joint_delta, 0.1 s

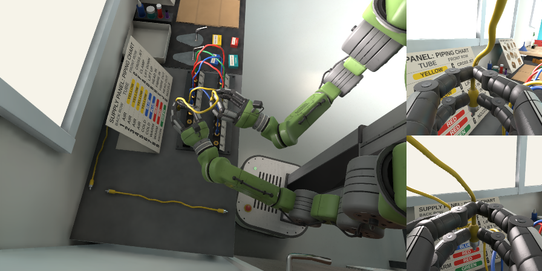R joints -57 -64 80 77 59 82 -22, 452 -54 1086, 97 -21 14, -21 -98 -2, 0, tips 19 -2 145, 18 6 148, -18 10 146, -18 -12 146. L joints -6 -23 36 91 89 -47 33, 568 -16 1040, 70 -71 5, -71 -70 2, 0, tips 19 4 147, 18 -6 147, -18 -12 145, -18 11 145. Torso joints 711. Base. Camera 404 370 1776, 7 -38 -92, -97 -25 3

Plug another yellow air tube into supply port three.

R448505473488497495536500t500531477i500451458m500453462r500547464 L531547470457599377478500t500466474i500547459m500545466r500457467 B500500500
